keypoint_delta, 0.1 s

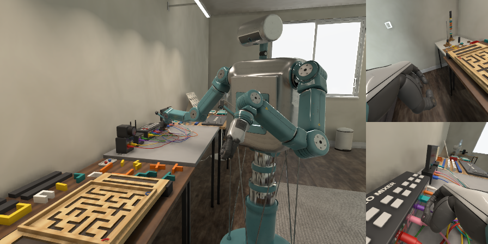R -182 398 1836, -52 84 17, 30 0 95, 0, tips 17 42 105, 19 52 106, 6 45 63. L 121 246 726, -42 91 4, 10 0 99, 10, tips 17 -29 106, 17 -65 108, 7 -44 74. Base. Camera 436, 0 18 98, 100 0 0

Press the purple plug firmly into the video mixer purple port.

R499500500501500500501500500t502511493i502491493m500499501 L499500501500499495501499504t500499500i500500500m500500500 B500500500
